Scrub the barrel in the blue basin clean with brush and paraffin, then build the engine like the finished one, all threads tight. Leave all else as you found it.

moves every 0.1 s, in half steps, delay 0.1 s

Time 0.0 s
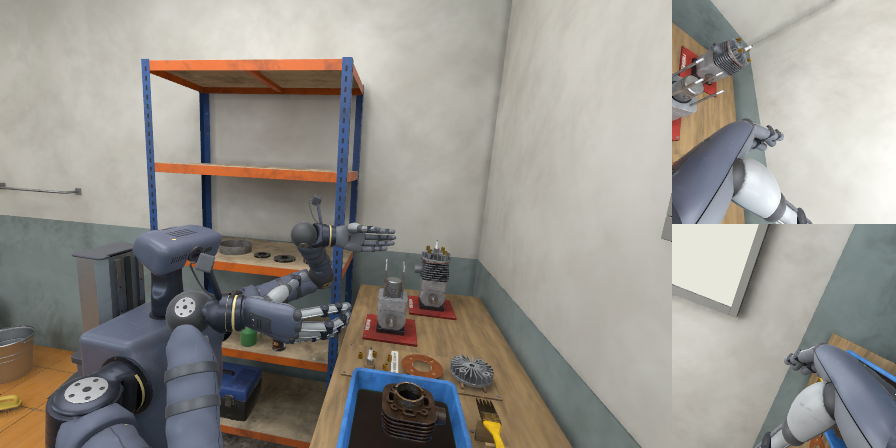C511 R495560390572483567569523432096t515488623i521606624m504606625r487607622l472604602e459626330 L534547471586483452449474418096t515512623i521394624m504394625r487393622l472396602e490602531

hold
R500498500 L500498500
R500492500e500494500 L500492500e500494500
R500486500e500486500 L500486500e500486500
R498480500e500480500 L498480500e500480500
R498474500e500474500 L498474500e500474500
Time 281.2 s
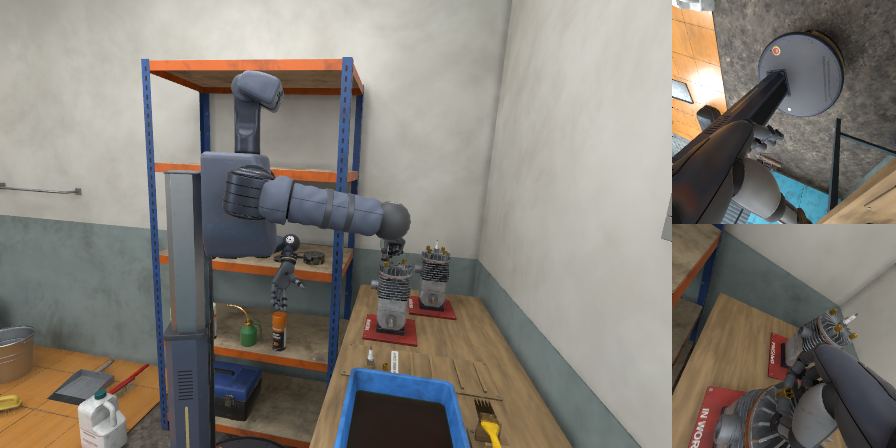C511 R551589543500600500559500581002t518534605i518559607m506543566r490540559l479540554e533534442 L465624530542540419560420492096t515512623i521394624m504394625r487393622l472396602e381587553

R498500498500600500500t500506498i501493497m500501498l500501498e487504565
R498500500500606500500r500501499
R498500500500610500500m500501499r500501499l500501499e470506593
R498500500500602500500t500504498i501495498
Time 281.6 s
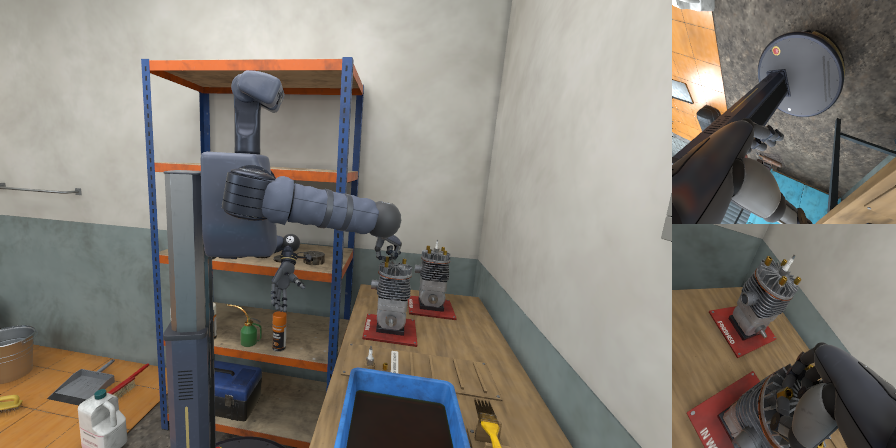C511 R550589543500600501599500517002t517534606i518559607m506544563r490542557l478541552e530536455 L465624530542540419560420491096t515512623i521394624m504394625r487393622l472396602e381587553

R498500500498564500500t500502499i500498499
R498500500498516502500t500499500i500501500m500499501r500499501l500499501
R500500498498460502500t501498500i500502499
R502500498500414502500t501496500i500503499e533488425
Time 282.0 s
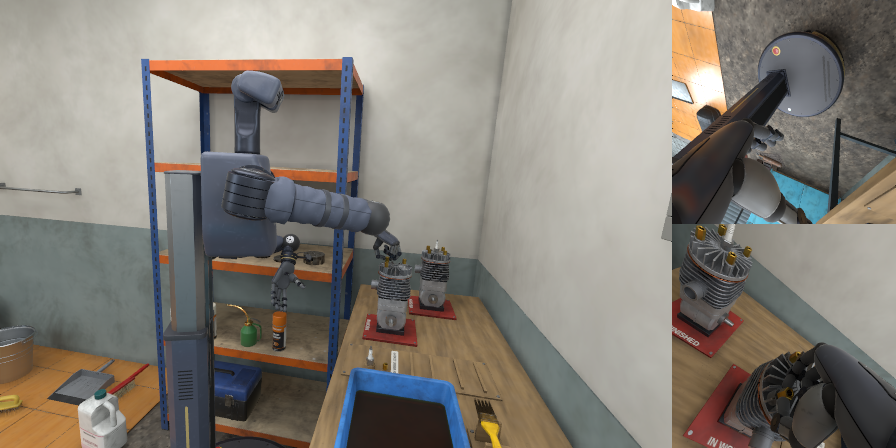C511 R550589543500600500599500485004t517533606i518560608m506544563r490541557l478541552e525537467 L465624530542540419560420492096t515512623i521394624m504394625r487393622l472396602e381587553

R502502498500394502500t500497500i499503500
R500502498500392500500i500503500m500500502r500500502l501500501e526488413
R500500500502398500500m500500506r500498503
R500498502502402502500i500501500m500500506r500499505l501499505e514480443
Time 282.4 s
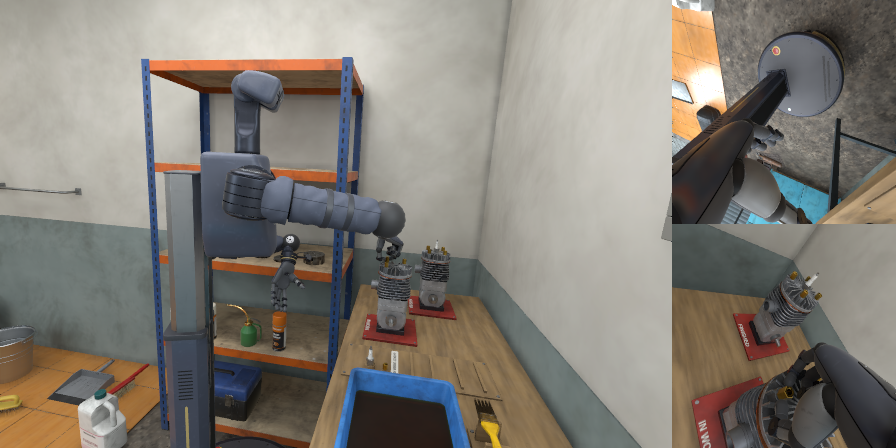C511 R551590543500600499581500558008t518530606i518563607m506544565r490541559l478540553e531535450 L465623529542540419560420491096t515512623i521394624m504394625r487393622l472396602e381587553

R500500502500410502500m500500506r500500504
R502498502502422500500m500500505r500500503
R502498502502428502500t500501501i500499501m500500504r500500504l500500503
R502498500502428502500t500505501i500496501
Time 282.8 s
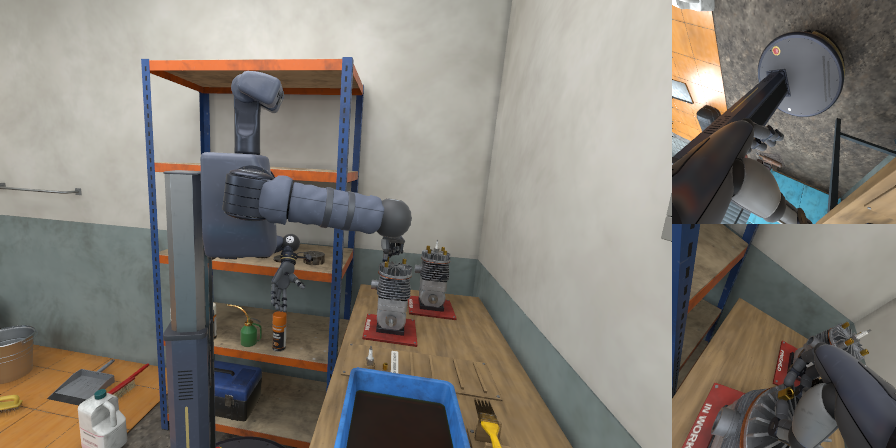C511 R550590543500600499530501595009t517530606i518564607m506543573r490540564l479539557e533532442 L465623530542540419560420492096t515512623i521394624m504394625r487393622l472396602e381587553

R500498502502426500500t500505500i500495500
R498502502500428500500t500501499i500498499r500501500
R498500502500448500500t500503498i500497498m500500498r500501498l500500499
R498500502502476498500t501505497i501496497m500500497r500500497l500500497
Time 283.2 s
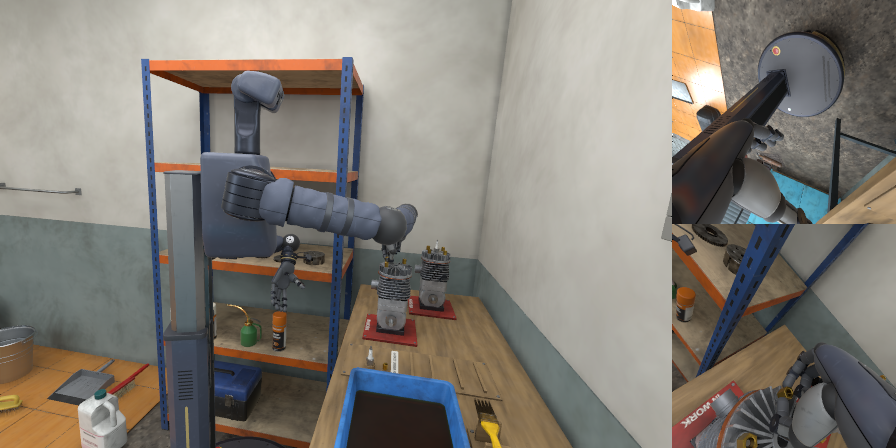C511 R550589544499600500479500598004t518533606i518560607m506543574r490540566l479539559e531538446 L465623529542540419560420491096t515512623i521394624m504394625r487393622l472396602e381587553

Rt501506497i501496498m500500497r500500497l501500497
R500498498500500500500t501507497i501495498m500500497r500500497
Rt500505498i500496499m500500497r500500497l501501498
Rt500504499m500500497l500500498
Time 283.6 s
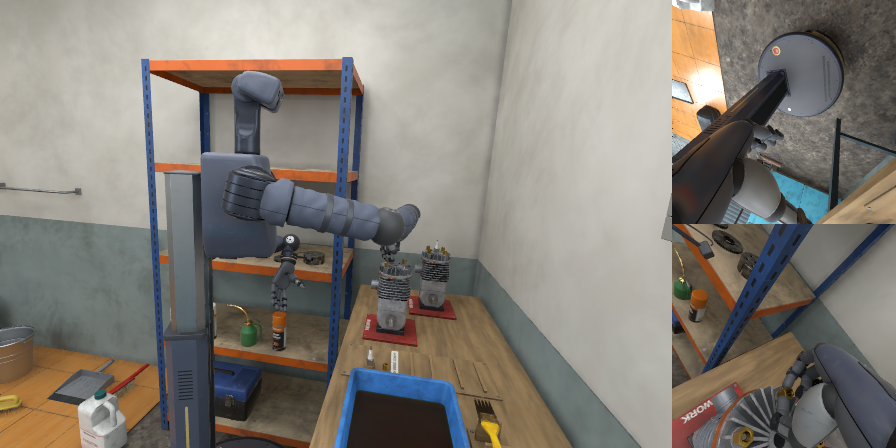C511 R550589544500600501473499596002t518534606i519559607m506543571r491540563l479539556e531539448 L465623529542540419560420491096t515512623i521394624m504394625r487393622l472396602e381587553

Rm500500497r499500497l500500498
R500500500500522500500m500500497l500500498e505488484
R500500500498554500500i501497498m500500497r500501497l500501498
R500500498498572500500t500504498m500500497l500501498
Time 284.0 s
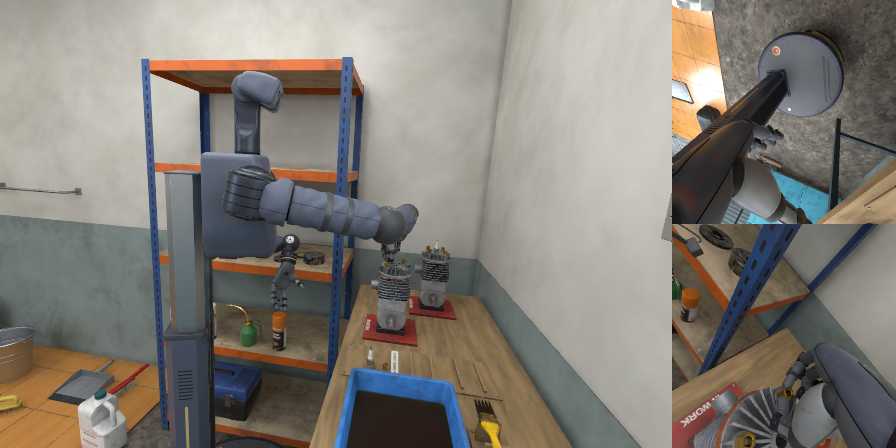C511 R550589544500600500485500599002t518534606i518559607m506543566r490540559l479540553e531538446 L465624530542540419560420491096t515512623i521394624m504394625r487393622l472396602e381587553

R498502498500574500500m500501498r500501498e505488472
R498502500500574500500t500505498i500495498r499501499l500501499e497520488
R498500500500576500500t501505497i501494497m500501499l500501499e490548502
R500500498500586500500m500501499r500501499e487550521
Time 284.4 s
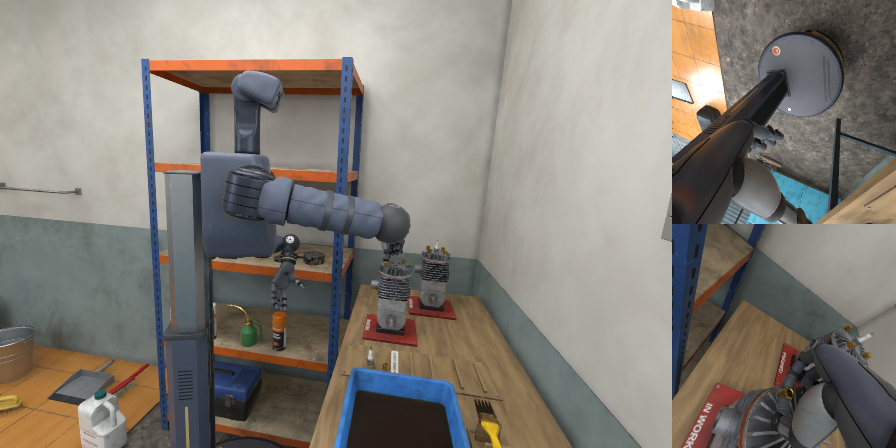C511 R550589543500600500540500592002t517535606i518560607m506544564r490541557l478541552e532536441 L465623530542540419560420491096t515512623i521394624m504394625r487393622l472396602e381587553

R500500498500598500500t500506498i501493497r500501499
R498500500500606500500t500506498r500501499
R498500500498610500500e481494581
R500500498498610500500e476484595
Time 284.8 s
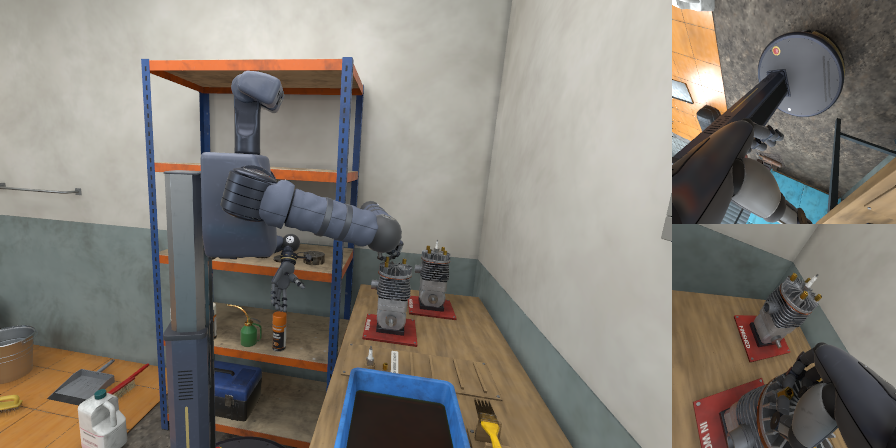C511 R550589543500600501591500541002t518535606i518559607m506545563r490542556l478542551e529544449 L465623530542540419560420491096t515512623i521394624m504394625r487393622l472396602e381587553

R498500498498606500500t500504498i501495497e470478597
R498500498498574500500t500502499i500498499e477478567
Rt500499500i500501500
R500500498498470502500t500498500i500502500
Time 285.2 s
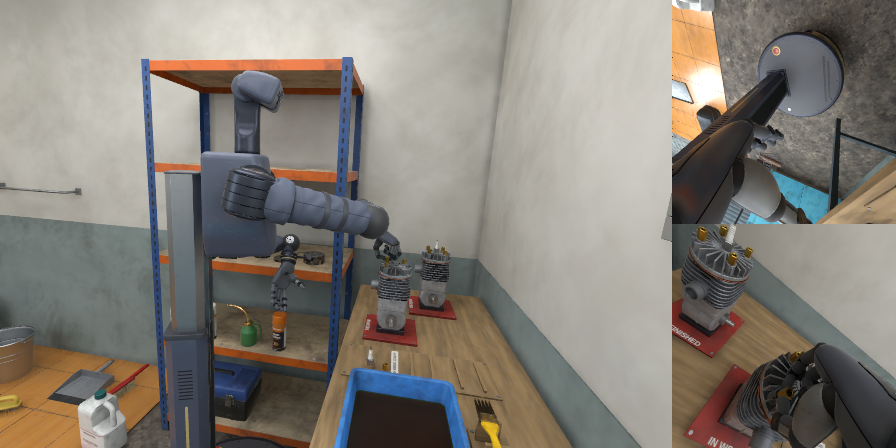C511 R550589543501600501598500479003t517534606i518559608m506545563r490542556l478542551e524539466 L465624530542540419560420492096t515512623i521394624m504394625r487393622l472396602e381587553

R502500498500420502500t500497500i499503500e531490431
R502500496500398500500t500497500i499503500
R500500498500392500500i500502500
R500500500500392502500m500500501r500500501e521490421
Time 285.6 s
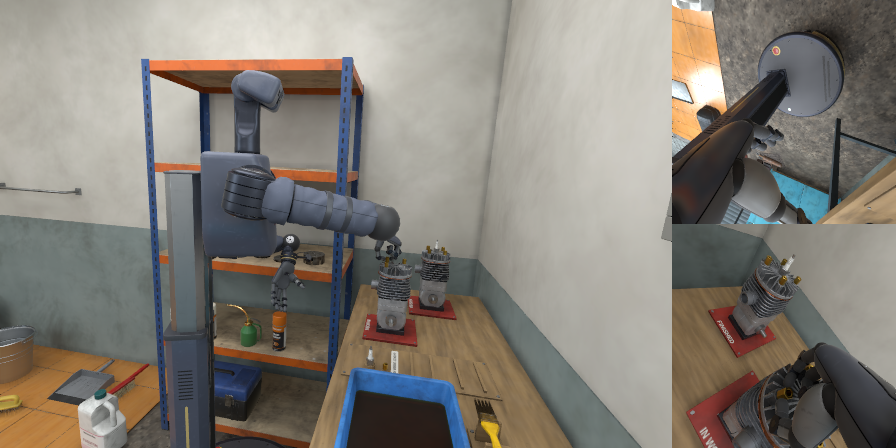C511 R550590543500600500593500537008t518531606i518563608m506545563r490542556l478542551e529538455 L465623529542540419560420491096t515512623i521394624m504394625r487393622l472396602e381587553

R500500502500394502500t500499500i500501500m500499505r500497503l500500503e515480437
R500500502502404500500t500499500m500498507r500498506l500499504e510478460
R502498502502416500500t500499500m500498508r500499504l501498506
R502498500502424502500t500502500i500497500m500500507r500500507l501498506
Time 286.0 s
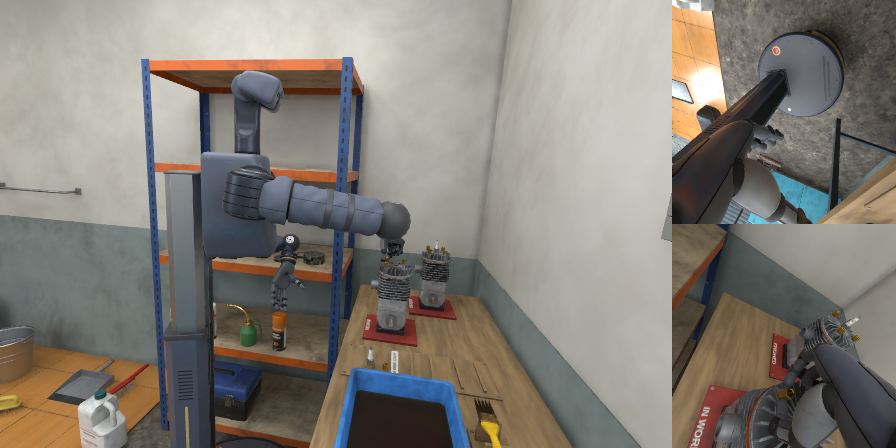C511 R550590543500600499543501590008t518530606i518564608m506543569r490540560l478541554e533534442 L465623530542540419560420492096t515512623i521394624m504394625r487393622l472396602e381587553

R500498500502426502500t500505500i501495500
R500500502502424500500t500502500i500499500
R498500502502428500500t500502499i500498499m500500499r500501500l500500499
R498500502500452500500t500504498i500496498m500500497r500500497l500500497
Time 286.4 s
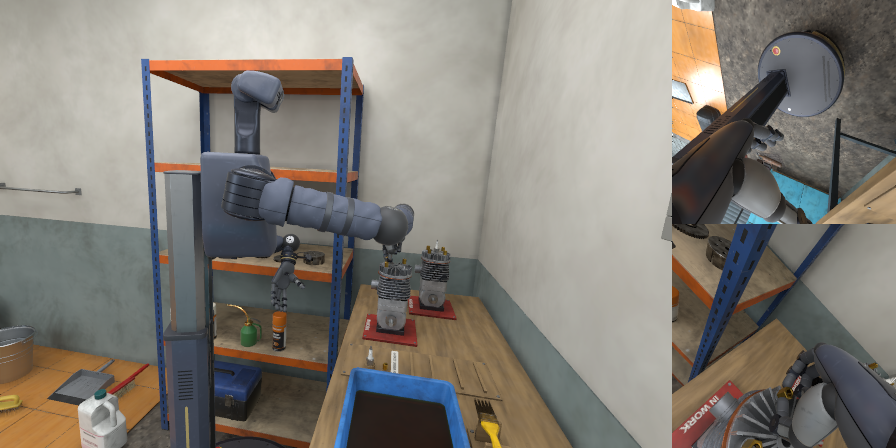C511 R550589543500600500488500599005t518533606i518561608m506544574r490540566l479539559e532537444 L465623529542540419560420491096t515512623i521394624m504394625r487393622l472396602e381587553

R500500502500484500500t501506497i501494497r500500497
R500500500500524500500m500500497r500500497l501500497
R500500498500558498500t501507497i501495498m500500497r500500497
R500498498500572498500m500500497r500500497l501501498
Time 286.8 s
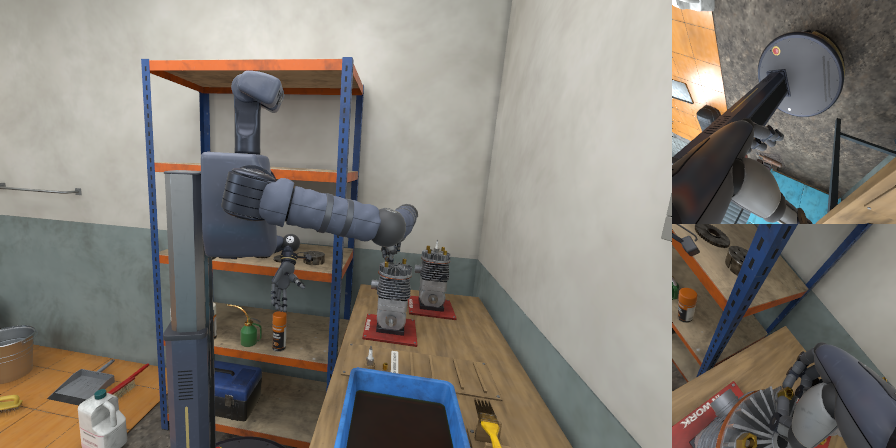C511 R550590544500600500488500599002t518534606i518559607m507544570r490540562l479539556e531539446 L465624530542540419560420491096t515512623i521394624m504394625r487393622l472396602e381587553

R500498498500574500500m500500497r500500497l500501498
R500500500500576500500t500506497i501494497m500500497r500501497l500500498
R500500500500578500500m500500497l500500498
R498500498500584502500
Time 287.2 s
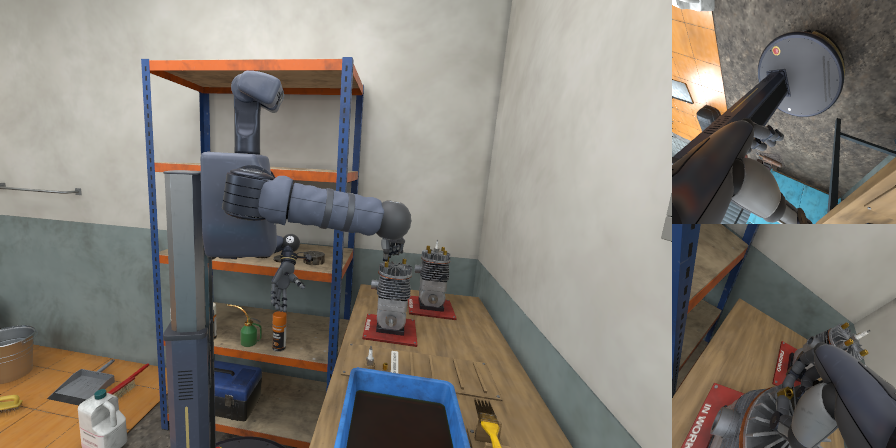C511 R550589543501600500543500590002t518535606i518559607m507544566r490541559l479540553e533534441 L465624530542540419560420492096t515512623i521394624m504394625r487393622l472396602e381587553

R498500498500592502500m500501497r500501498l500501498
R500500500500600500500
R500500500500606500500
R498500498498608500500t499506498r499501499l500501500e472506591
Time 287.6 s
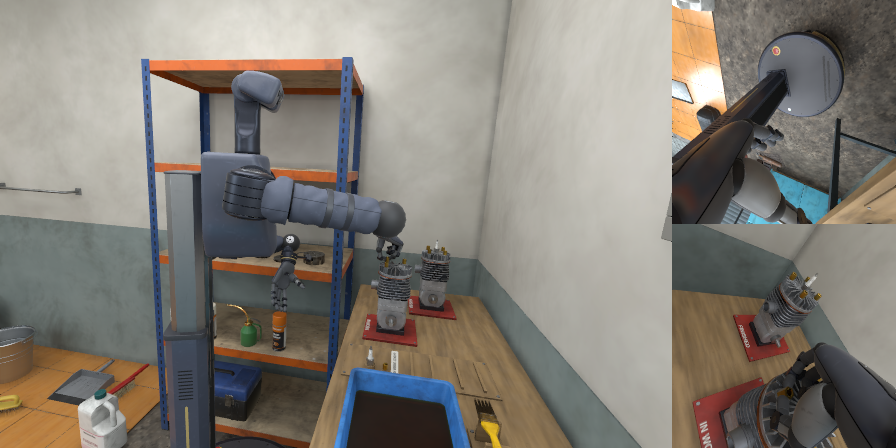C511 R550590543500600501591500541002t518535606i518559607m507545563r490542557l478541551e531534449 L465623530542540419560420491096t515512623i521394624m504394625r487393622l472396602e381587553

R498500498498606500500t500505498i501495498
R498500498498574500500t500502499i501498499r500501500
Rt500499500i500501500r501499500l500499500
R500500498500470502500t500498500i499502500
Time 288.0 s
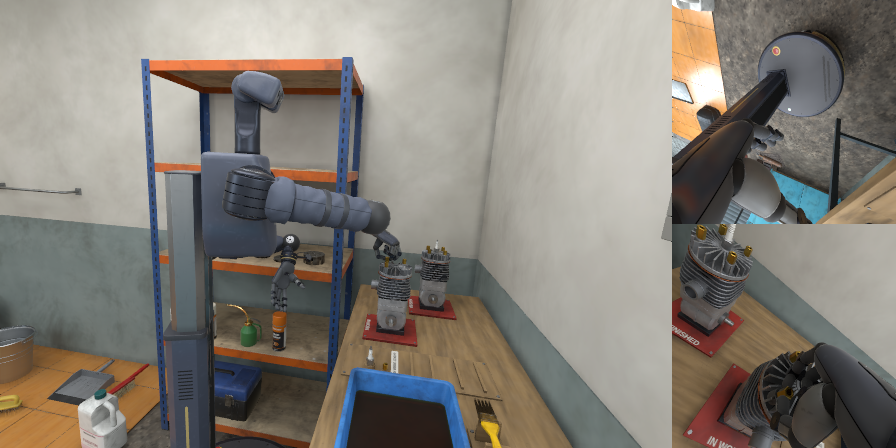C511 R550589543500600500598500479003t518535606i519560608m507545563r490542556l478542551e525537466 L465624530542540419560420492096t515512623i521394624m504394625r487393622l472396602e381587553

R502500498500420502500t500497500i499503500e531488429
R502500498500396500500t500497500
R500500500500390500500i500502500
R500500502502394500500t500498500m500499505r500499502l500500503e521488421
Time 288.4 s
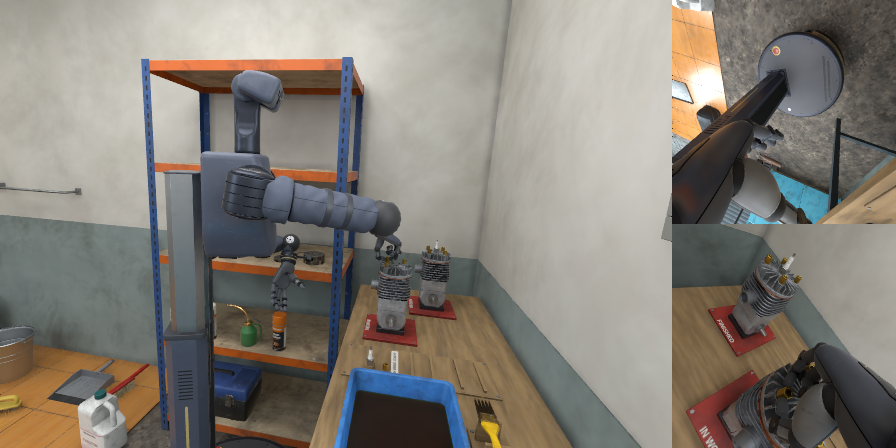C511 R550590543500600499593500537007t518532606i518563608m507545563r491541556l478541551e530535455 L465623529542540419560420491096t515512623i521394624m504394625r487393622l472396602e381587553

R500498502502400502500i500501500m500498507r499499506l501499503e515478439
R500498500502410502500m500499508r499499505l501498506
R502498502502420500500m500500506
R502498502502426500500r500500502l500500504
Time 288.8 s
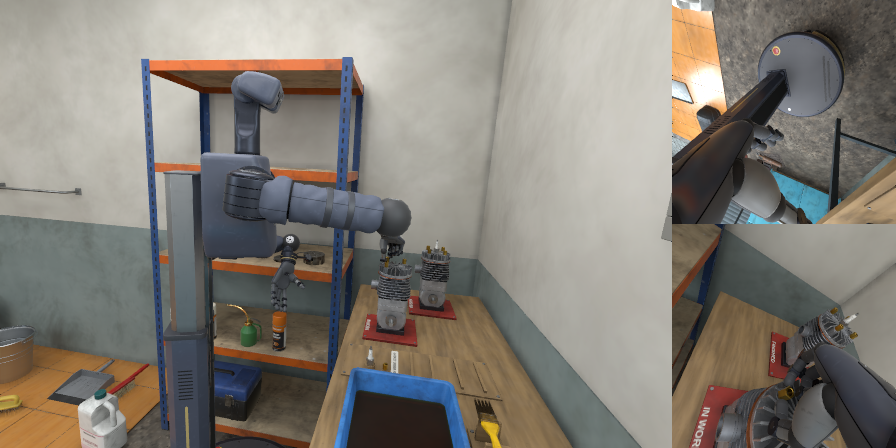C511 R550590543500600499546501589008t518530606i518564608m507543571r490540562l479539556e533532442 L465623530542540419560420491096t515512623i521394624m504394625r487393622l472396602e381587553

R500500502502428502500t499505500i500495500m500501503r500500504l500500503
R500500502502428500500
R500500502502426500500t500503500i500498500
R500498500500442500500t500500499i500499499m500500499e491512534
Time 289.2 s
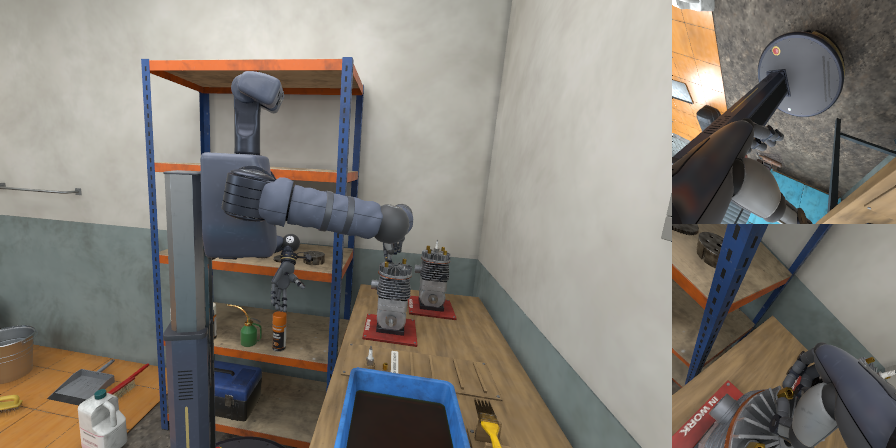C511 R550590543500600500493500600004t517533606i518560608m507544574r490540565l478539560e532536443 L465623529542540419560420491096t515512623i521394624m504394625r487393622l472396602e381587553

R498500500500472500500t501503498i501497498m500500497r500501498l501500498
R500500500500508498500t501504498i501496498r500500497
R500500500500546500500t500501499i500499499m500500497r500500497l501500497
R500500498500568500500t500502500i500499500m500500497r500500497
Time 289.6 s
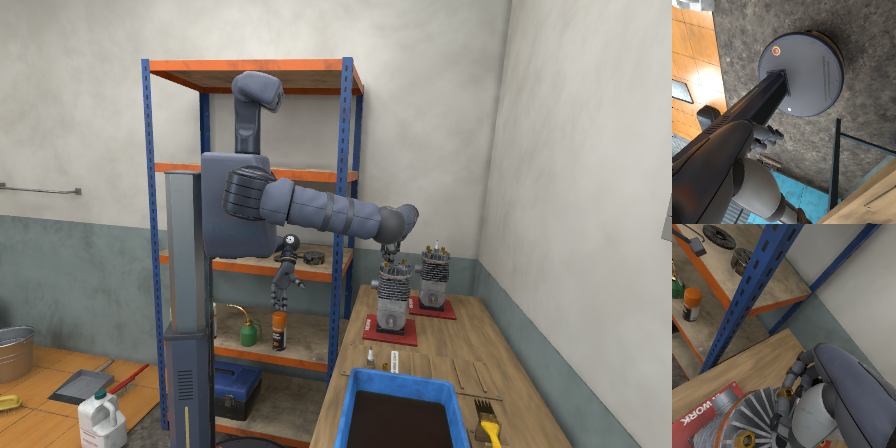C511 R550590544500600500478500598003t518534605i519559607m507544572r490540564l479539558e531538447 L465624530542540419560420492096t515512623i521394624m504394625r487393622l472396602e381587553

R498500498500574500500i500498500m500500497r500500497l500500497e507478472
R498500498500574500500t500503499m500500497r500500497e501500484
R500500500500576500500t501504498i501495498m500500497r500501497l500501498
R500500498500582500500m500500497l501501498
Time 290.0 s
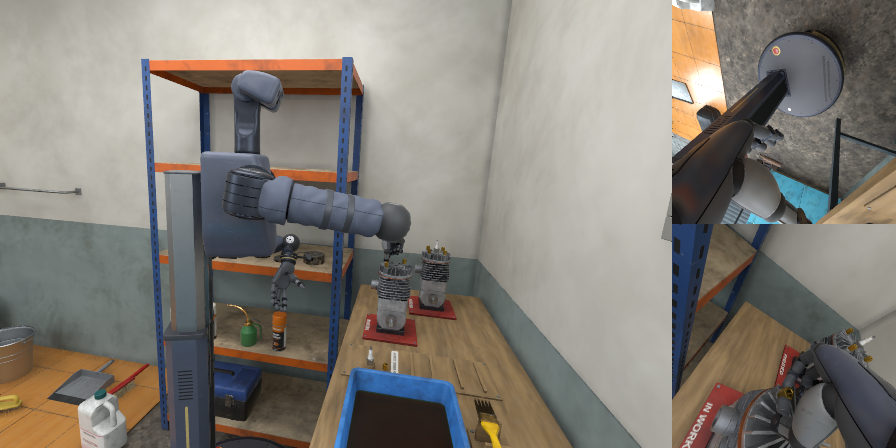C511 R550589543500600500530500595003t517534606i518560608m507544568r490540560l479539555e533535441 L465623530542540419560420492096t515512623i521394624m504394625r487393622l472396602e381587553

R500500498500590500500t501505498i501495497m500500497r500501498l501501498
R498500500500596500500t500505498i501494497m500500497r500501498l500501498
R498500500500604500500m500501498e483506573
R498500500500608500500t500506498i501493497r499501499
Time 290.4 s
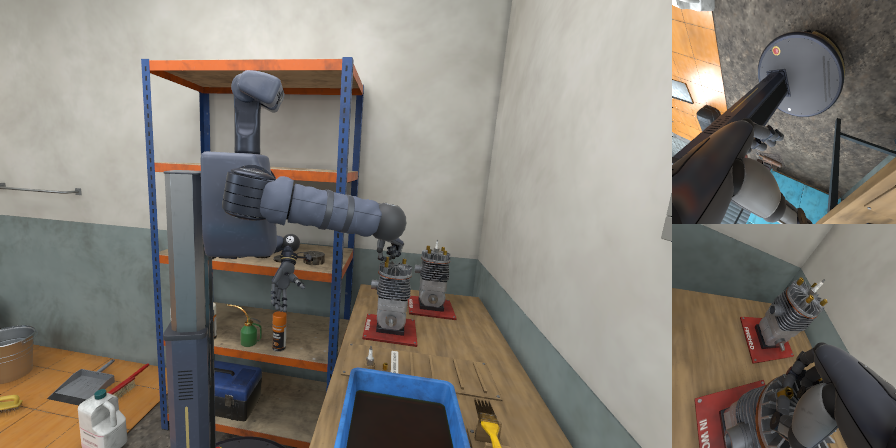C511 R550590543500600500588500548002t518535605i518559607m507544564r490541557l479541552e531536448 L465624530542540419560420491096t515512623i521394624m504394625r487393622l472396602e381587553

R498500500498610500500m500501499r499501499l500501499
R498500498498590500500t500503499i500496498r500501500
R498500498498546500500t500500499i500500499m500499500r501500500l500499500e482498543
R500500498498492502500t500499500i500502500l500499501
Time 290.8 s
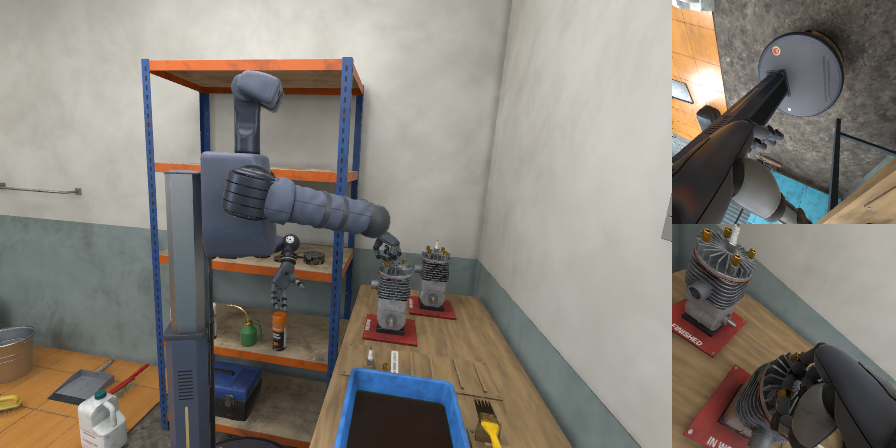C511 R550589543501600500598499480003t518535606i518559608m507545563r490542557l478542551e525538465 L465624530542540419560420492096t515512623i521394624m504394625r487393622l472396602e381587553

R500500498500438502500t500497501i500503500
R502500498500404502500t500496500i500503500
R502500498500392500500t500497500e530488411
R500500500500392500500i500502500m500500503r499499502l501500502
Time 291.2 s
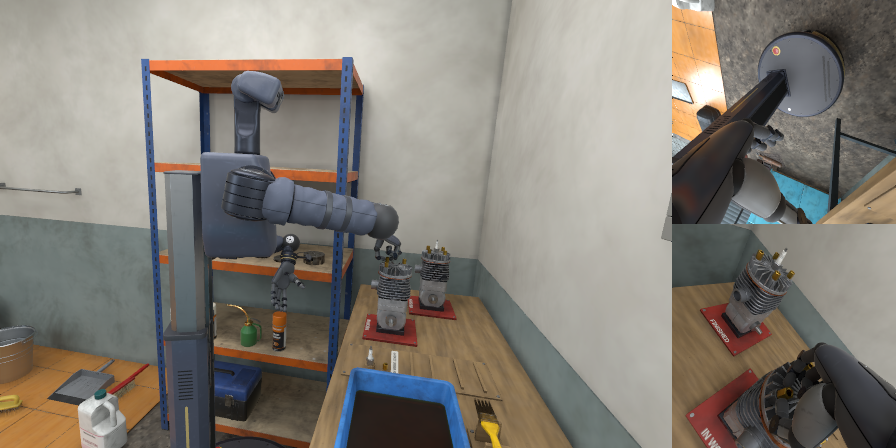C511 R550590543500600500598500519007t518532606i518562608m507544563r491542557l478541552e529537457 L465623530542540419560420491096t515512623i521394624m504394625r487393622l472396602e381587553

R498500502500394502500m500500506l501498503
R500500502502400502500t500499500m500500506r500499506l501499505e512480451
R502498500502412500500m499500506r500499504l500499504
R504498500502424500500m499500505l500500503
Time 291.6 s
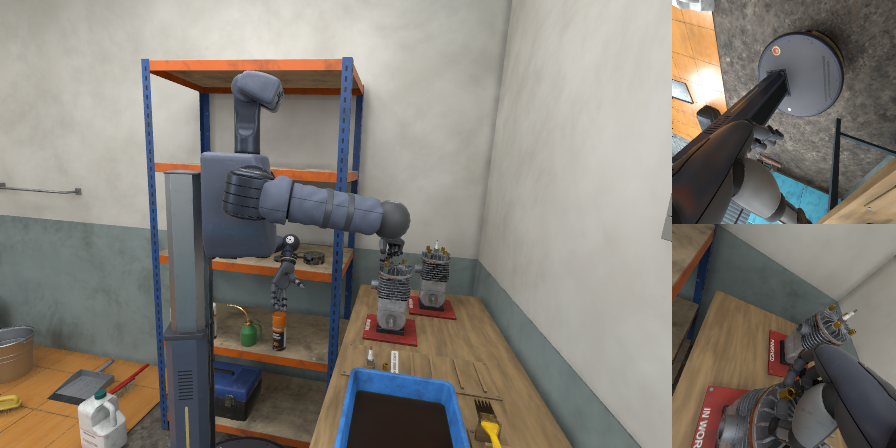C511 R550590543500600499548501587009t518530606i518564608m507544569r490541561l479539556e533534443 L465624530542540419560420492096t515512623i521394624m504394625r487393622l472396602e381587553

R502498502502426502500t500505500i500495500m500500504r500500504l500500503
R500498502502426502500
R498500502502426500500
R500500502502438500500t500499500i500499500
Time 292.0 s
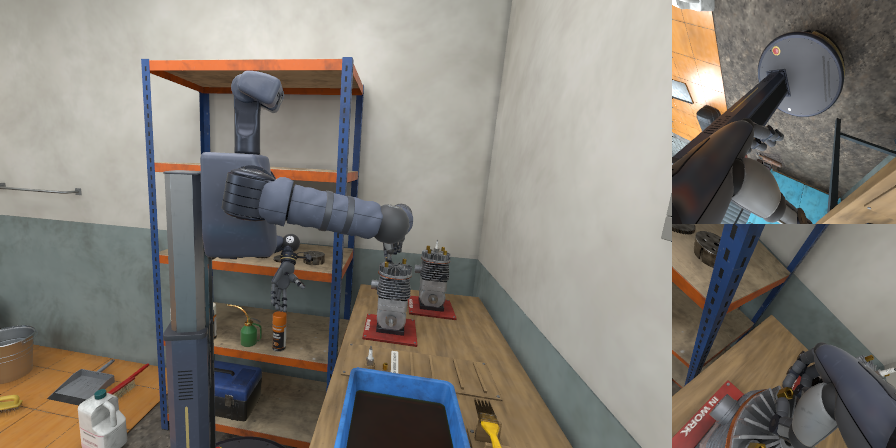C511 R550589543500600500501500600004t518533606i518561608m506544574r490540565l478539560e532536443 L465623529542540419560420491096t515512623i521394624m504394625r487393622l472396602e381587553

R500500502500466500500t500500499i500498499l500500499
Rt500503498i501495498m500500497r500500497l501500497
Rt500505497i501494497
Rt501504498i501496498m500500497r500500497l501501497
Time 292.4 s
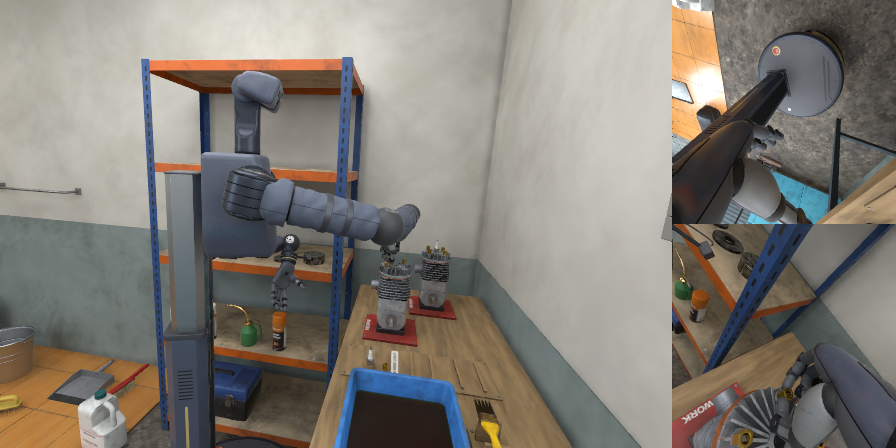C511 R550590544500600500473500596003t518533606i518558607m507544572r490540564l479539558e531539448 L465624530542540419560420492096t515512623i521394624m504394625r487393622l472396602e381587553

Rt501505498i501494497m500500497r500500497l501500497
Ri501494498m500500497l500500498
R498500500500514500500m500500497r500500497l500500498
R500500498500544498500t500504498i501495498m500500497r500500497l500500498e511482472
